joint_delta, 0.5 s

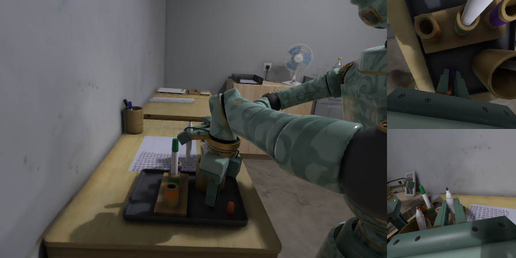R joints 79 21 -85 99 -15 -35 -84, 624 101 123, 68 73 -5, 73 -68 0, 14. L joints 97 57 -86 113 111 -102 78, 520 261 36, 8 -1 -100, -17 -99 0, 14. Torso joints 167. Base. Camera 454 729 358, 23 -92 -32, -96 -27 6

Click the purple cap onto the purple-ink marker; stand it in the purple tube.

R500500500500499501500486 L620457505470648398560486 B500500500
